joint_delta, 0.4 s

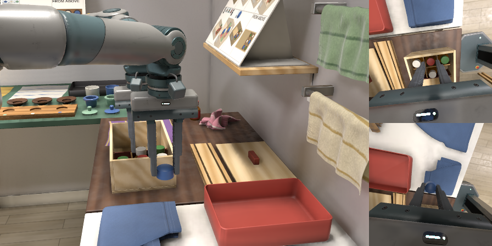R joints 122 60 -125 103 -76 81 -52, 571 -420 163, 0 0 -100, -100 1 0, 36. L joints 96 -9 -95 79 97 -85 -3, 540 -197 118, 0 0 -100, -100 1 0, 36. Torso joints 624. Base. Camera 476 -1122 532, 18 92 -35, 98 -19 0

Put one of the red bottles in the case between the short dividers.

R500500500500500500500494 L506500506499505493499499 B500500500
